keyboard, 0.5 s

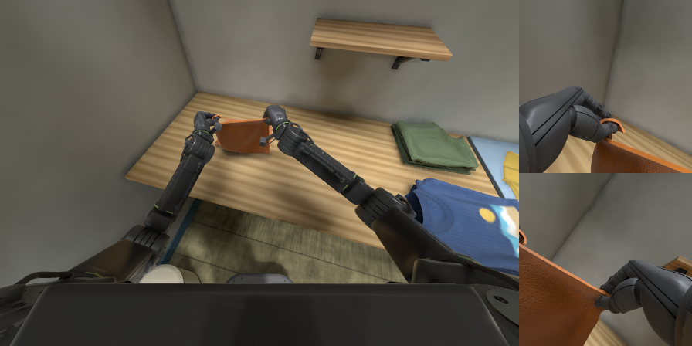R 25 425 548, -29 71 64, -10 -69 72, 0, tips 13 33 105, 18 43 106, 4 40 105, -10 38 103, -23 40 91. L -170 424 550, 40 47 79, 72 37 -59, 0, tips 16 -33 104, 19 -43 106, 2 -40 107, -11 -39 102, -23 -40 92. Base. Head 0 55. Camera 642, 0 82 57, 100 0 0

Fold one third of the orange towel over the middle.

R> a5 f36 s36 k1 e1 l1 L> a5 f34 s33 k3 q2 l3
